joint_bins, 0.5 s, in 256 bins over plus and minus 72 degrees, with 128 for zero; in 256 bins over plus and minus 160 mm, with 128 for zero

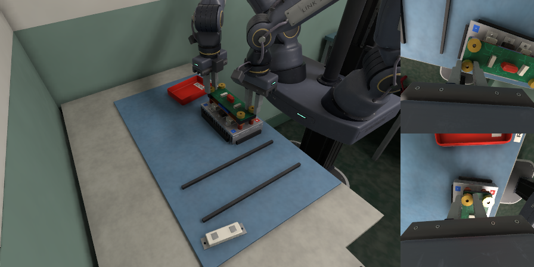R joints 11 30 35 105 -40 64 -57, 432 -139 110, 0 0 -100, -98 -18 0, 22. L joints -42 31 -13 106 -13 54 49, 392 30 111, 0 0 -100, 18 -98 0, 22. Torso joints 453. Base. Camera 804 458 551, -34 -65 -68, -85 52 -6

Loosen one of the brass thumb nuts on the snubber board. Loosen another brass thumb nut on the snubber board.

141 134 147 128 118 135 29 0 109 132 102 128 145 127 221 0 128 128 128 128
